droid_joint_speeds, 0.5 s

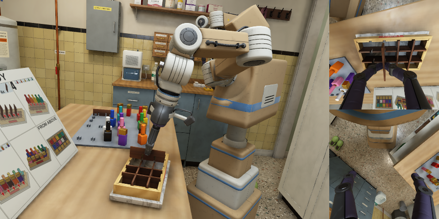R joints 162 -20 -115 72 -50 77 107, 279 50 1140, 0 0 -100, 0 100 0, 126, tips 0 -74 146, 0 74 147. L joints 67 147 -80 94 -71 26 -9, -34 685 948, 21 9 -97, -58 81 -6, 0, tips 0 7 145, 0 -7 146. Torso joints 436. Base. Camera -418 1071 1223, 64 -72 -27, -73 -68 10

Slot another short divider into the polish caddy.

[0.00, 0.00, 0.00, 0.00, 0.00, 0.00, 0.00, 0.00, 0.000, 0.000, 0.000, 0.000, 0.000, 0.000, 0.05, -0.01, -0.06, 0.01, 0.03, -0.05, 0.00, 1.00, 0.000, 0.000, 0.000, 0.000, 0.000, 0.000, 0.000, 0.000, 0.000, 0.000]
